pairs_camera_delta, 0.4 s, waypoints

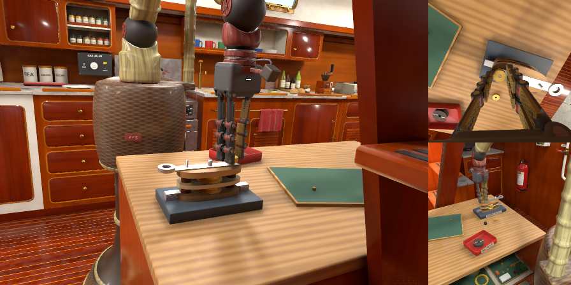R 40 18 618, -6 97 25, -73 13 -67, 30. Base. Camera 285, 6 -97 -25

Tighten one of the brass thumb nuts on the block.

position x=+0 y=+0 z=+0 rotation rx=+0.3 ry=-7.1 rz=-1.8 grip=+4 | base forward=+0 left=+0 turn_left=+0.0
